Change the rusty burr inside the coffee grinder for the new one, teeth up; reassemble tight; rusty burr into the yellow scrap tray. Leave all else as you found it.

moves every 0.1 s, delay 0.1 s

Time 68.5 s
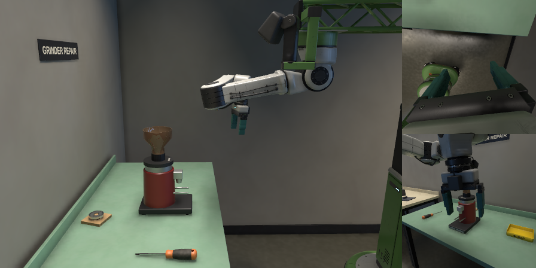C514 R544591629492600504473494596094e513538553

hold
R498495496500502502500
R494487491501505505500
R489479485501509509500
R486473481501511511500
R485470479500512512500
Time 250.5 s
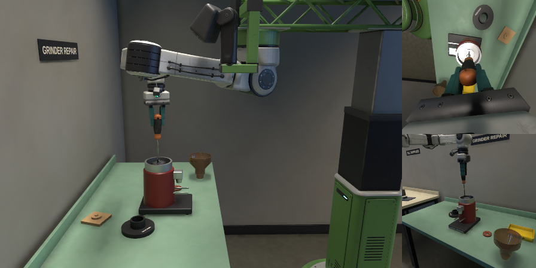C514 R456569561500600499406499467031e460504480

R500504500500554499500e499510498
R500504500501555500500e499511499
R500504500501555500500e499511499
R500504500500555499500e499509499
R500505500500555500500e499509501
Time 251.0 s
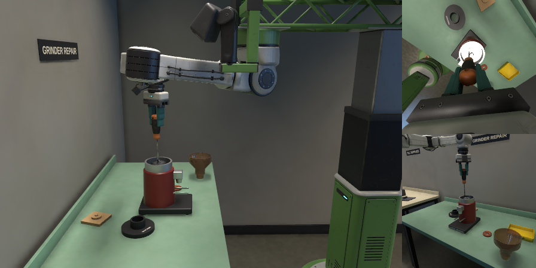C514 R456569561500600500428500569031e460508479

R500504500500555500500e500507498
R500504500500555499500e500507498
R500504500500555499500e499509501
R501505500500555500500e499508500
R501505500500555500500e499509501
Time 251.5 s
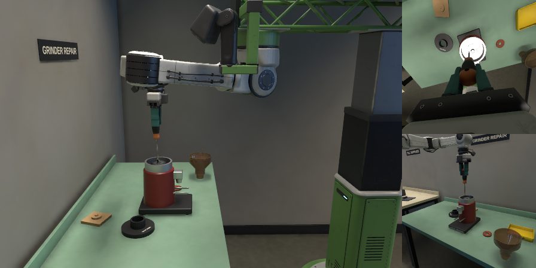C514 R456569562500600500520500598031e459511479

R500504500500551499500e499508501
R500499500500532499500e500502499
R501495500500509500500
R501494500500481500500
R500496500500458500500e501492499
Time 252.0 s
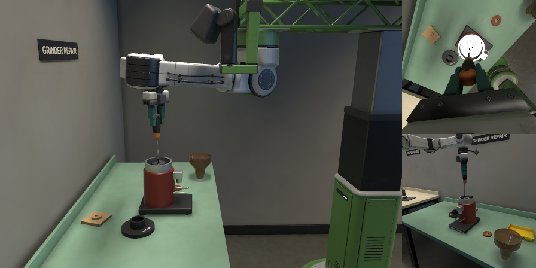C514 R456568562500600500566500575031e459512479

R500499499500448500500e501492501
R500499499500446500500
R500499500500446500500e501493499
R500500500500446500500
R500500500500446500500
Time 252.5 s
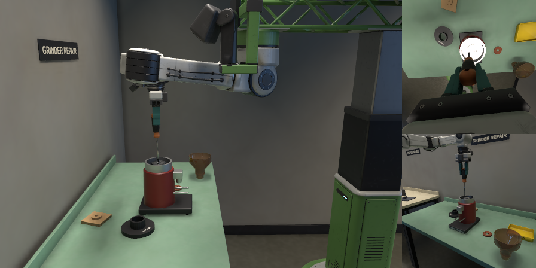C514 R456568561500600500477500597031e460509479

R501500500500446500500e501492500
R501499500500446500500
R501499500500446500500e501491502
R500500500500446500500
R501500500500446500500e502489501
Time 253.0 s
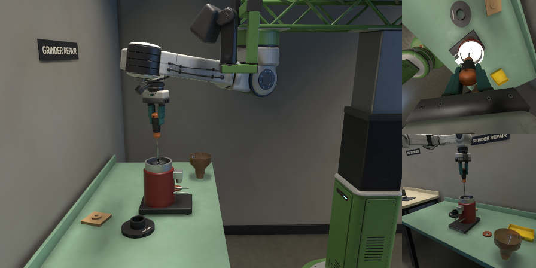C514 R456568561500600500409500542031e460505479

R501500500500446500500
R500499500500446500500
R500499500500446500500e501491502
R500499500500446500500e502487502
R501499501500446500500
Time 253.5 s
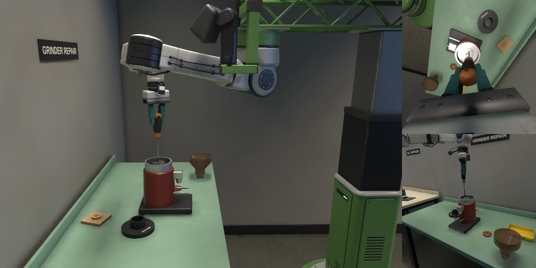C514 R456568561500600500421500438031e461500480

R501500500500446500500e502489502
R500500500500446500500
R500499500500446500500e503487501
R500500501500446500500
R500499501500446500500e503487502
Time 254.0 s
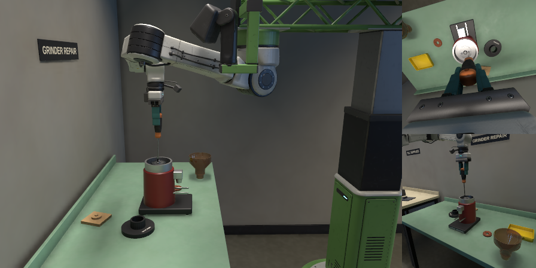C514 R456568562500600500500500400031e462494481

R500499500501445500500e501499499
R500500500500449500500
R500505500500468500500
R500508500500492500500
R501506500500521500500
